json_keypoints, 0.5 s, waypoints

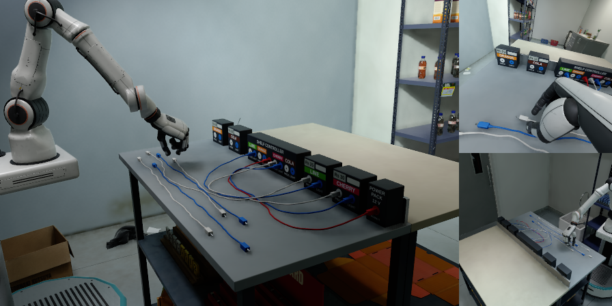R 529 -206 53, 11 36 -93, 93 -37 -4, 7, tips 22 46 177, 22 86 178, 9 62 105, -14 57 94, -31 55 85. Base. Camera -208 -1604 492, 56 78 -28, 80 -60 -4
{"arm": {"points": [515.8, -249.1, 164.6, 516.0, -201.1, 53.8, 541.0, -211.1, 52.8], "thumb": [21.7, 46.2, 176.8], "index": [22.2, 86.5, 177.9], "middle": [8.9, 62.2, 105.1], "ring": [-14.1, 56.5, 94.1], "little": [-30.6, 55.1, 84.9]}, "base": [0.0, 0.0, 0.000]}

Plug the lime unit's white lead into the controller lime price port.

{"arm": {"points": [531.3, -232.7, 135.2, 529.8, -184.5, 24.5, 555.0, -193.8, 23.4], "thumb": [21.5, 46.3, 176.8], "index": [22.1, 86.4, 177.9], "middle": [8.8, 62.3, 105.3], "ring": [-14.2, 56.6, 94.0], "little": [-30.3, 55.0, 85.0]}}
